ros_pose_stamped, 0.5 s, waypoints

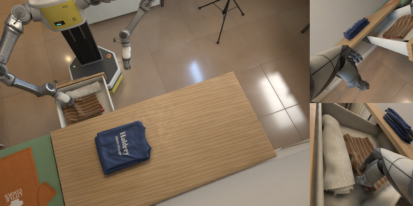R 508 -217 704, -3 -3 -100, 69 73 -4, 13, tips 15 30 134, 16 71 136, 7 47 80, -11 43 71. L 404 314 831, 17 -4 -98, -95 26 -17, 79, tips 11 -3 134, 25 -99 135, 7 -99 135, -11 -99 131. Base. Camera 1333 218 2459, -31 11 -94, 34 94 0
right_pose: {position: {x: 0.5077, y: -0.2170, z: 0.7037}, orientation: {x: -0.369, y: -0.929, z: 0.021, w: 0.007}}
right_gripper: {position: 0.0129}
right_thumb: {thumb_x: 0.0152, thumb_y: 0.0301, thumb_z: 0.1340}
right_index: {index_x: 0.0163, index_y: 0.0711, index_z: 0.1356}
right_middle: {middle_x: 0.0071, middle_y: 0.0473, middle_z: 0.0801}
right_ring: {ring_x: -0.0107, ring_y: 0.0434, ring_z: 0.0711}
left_pose: {position: {x: 0.4039, y: 0.3141, z: 0.8315}, orientation: {x: -0.604, y: 0.792, z: -0.068, w: 0.054}}
left_gripper: {position: 0.0794}
left_thumb: {thumb_x: 0.0108, thumb_y: -0.0031, thumb_z: 0.1342}
left_index: {index_x: 0.0250, index_y: -0.0986, index_z: 0.1353}
left_middle: {middle_x: 0.0068, middle_y: -0.0988, middle_z: 0.1352}
left_ring: {ring_x: -0.0112, ring_y: -0.0992, ring_z: 0.1312}
base: {forward: 0.0000, left: 0.0000, turn_left: 0.000}

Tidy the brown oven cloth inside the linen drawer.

right_pose: {position: {x: 0.5088, y: -0.2071, z: 0.7814}, orientation: {x: -0.536, y: -0.843, z: -0.036, w: -0.025}}
right_gripper: {position: 0.0158}
right_thumb: {thumb_x: 0.0152, thumb_y: 0.0279, thumb_z: 0.1340}
right_index: {index_x: 0.0163, index_y: 0.0734, index_z: 0.1356}
right_middle: {middle_x: 0.0070, middle_y: 0.0473, middle_z: 0.0801}
right_ring: {ring_x: -0.0108, ring_y: 0.0436, ring_z: 0.0704}
left_pose: {position: {x: 0.4038, y: 0.3139, z: 0.8316}, orientation: {x: -0.604, y: 0.792, z: -0.068, w: 0.054}}
left_index: {index_x: 0.0250, index_y: -0.0987, index_z: 0.1353}
left_middle: {middle_x: 0.0068, middle_y: -0.0989, middle_z: 0.1352}
left_ring: {ring_x: -0.0111, ring_y: -0.0989, ring_z: 0.1312}
base: {forward: 0.0000, left: 0.0002, turn_left: 0.001}
